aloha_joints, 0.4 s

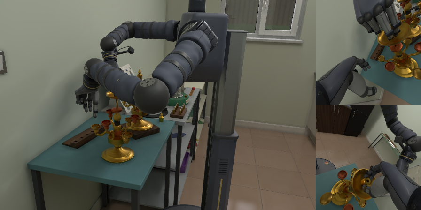R joints 89 30 -99 111 105 -49 -34, 385 25 320, 0 0 -100, -29 96 0, 17, tips 16 30 124, 25 63 125, 6 62 125, -10 43 56, -22 42 51. L joints 49 56 -59 117 70 -58 -4, 469 155 274, 1 0 -100, -55 84 0, 58, tips 15 -10 125, 23 -83 126, 6 -83 125, -10 -40 66, -22 -39 59. Torso joints 852. Base. Camera 223 1152 656, -2 -94 -33, -100 1 3
[0.850, 0.980, -1.036, 2.045, 1.224, -1.013, -0.062, 0.61, 0.015, -0.010, 0.125, 0.023, -0.083, 0.126, 0.006, -0.083, 0.125, -0.010, -0.040, 0.066, -0.022, -0.039, 0.059, 1.550, 0.516, -1.728, 1.939, 1.836, -0.852, -0.586, 0.18, 0.016, 0.030, 0.124, 0.025, 0.063, 0.125, 0.006, 0.062, 0.125, -0.010, 0.043, 0.056, -0.022, 0.042, 0.051, 0.852, 0.000, 0.000, 0.000]

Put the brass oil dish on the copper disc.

[0.850, 0.980, -1.036, 2.045, 1.223, -1.012, -0.062, 0.61, 0.015, -0.010, 0.125, 0.023, -0.083, 0.126, 0.006, -0.083, 0.125, -0.010, -0.040, 0.066, -0.021, -0.039, 0.059, 1.526, 0.522, -1.716, 1.915, 1.870, -0.861, -0.625, 0.02, 0.018, 0.049, 0.118, 0.023, 0.052, 0.122, 0.006, 0.054, 0.121, -0.010, 0.043, 0.056, -0.022, 0.042, 0.051, 0.852, 0.000, 0.000, 0.000]
